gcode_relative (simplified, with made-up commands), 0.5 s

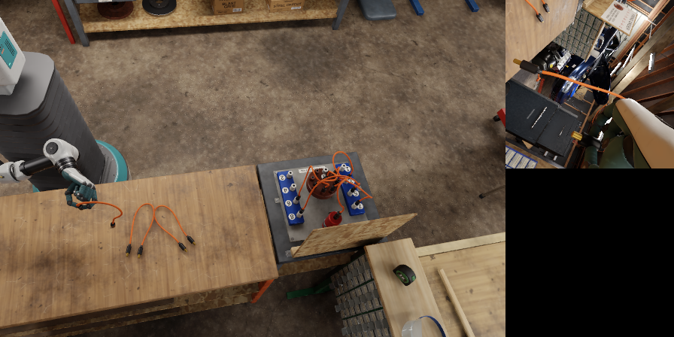R 409 -550 1157, -3 -98 -18, 100 -4 1, 1, tips 15 37 105, 19 61 107, 7 45 62, -10 43 56, -22 42 51. Base. Camera 881 -977 2387, 8 45 -89, 99 3 10

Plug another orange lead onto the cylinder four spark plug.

G91 G1 X0.0 Y0.0 Z0.0 A0.0 B0.0 C0.0 S0.0
M100 (thumb) 1.3 -0.1 0.9
